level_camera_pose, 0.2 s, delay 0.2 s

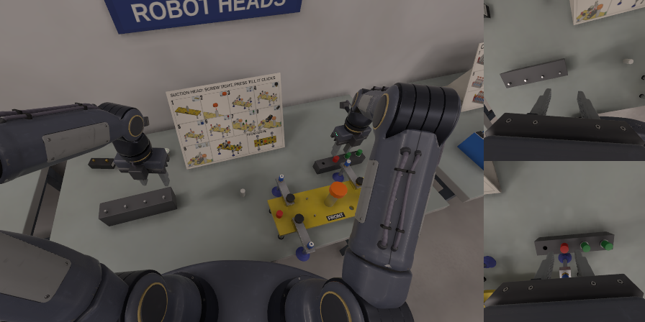R 363 636 511, 0 100 0, 96 0 27, 40. L -241 529 318, 0 100 0, 100 0 -3, 51. Base. Head 1 54. Camera 1596, 0 81 59, 100 0 0
R591659378500600500596500527040 L440632330500600500600500497051 B500500500 E500500

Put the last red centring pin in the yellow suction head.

R591666378 L440632329
